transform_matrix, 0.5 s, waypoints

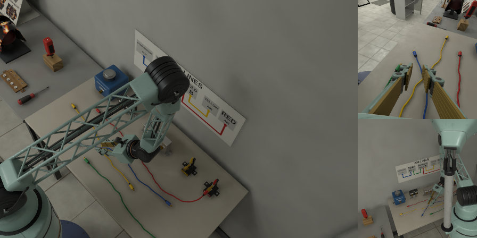R 507 101 913, -21 72 -66, 96 28 0, 30. Base. Camera 46 -584 2455, 48 29 -83, 68 -72 14
matrix: -0.179 0.961 -0.209 0.507 0.633 0.275 0.723 0.101 0.753 -0.003 -0.658 0.913; gripper: 0.030
base: 0.000 0.000 0.000

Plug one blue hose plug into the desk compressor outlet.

matrix: -0.380 0.813 -0.441 0.470 0.530 0.582 0.617 0.201 0.758 0.000 -0.652 0.883
